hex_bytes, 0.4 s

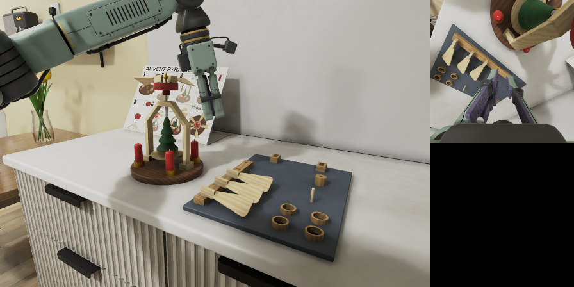R -6 99 605, 23 97 7, -22 -2 98, 16. Base. Camera 268, 0 28 96, 100 -2 0

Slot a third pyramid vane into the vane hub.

773602B03984834DEADD3800800800
